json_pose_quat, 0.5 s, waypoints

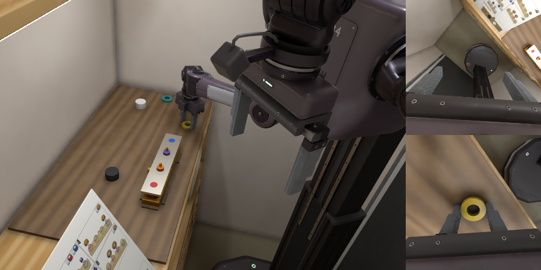R 195 -503 30, 0 0 -100, -45 89 0, 44. L 354 229 532, 0 0 -100, 19 -98 0, 110. Base. Camera 564 512 809, -31 -73 -61, -94 31 11
{"right": {"position": [0.195, -0.503, 0.030], "rotation": [0.001, 0.232, -0.973, -0.001], "gripper": 0.044}, "left": {"position": [0.354, 0.229, 0.532], "rotation": [0.001, -0.995, -0.098, 0.000], "gripper": 0.110}, "base": [0.000, 0.000, 0.000]}

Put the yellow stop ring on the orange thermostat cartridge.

{"right": {"position": [0.230, -0.449, 0.095], "rotation": [-0.001, 0.324, -0.946, 0.000], "gripper": 0.040}}
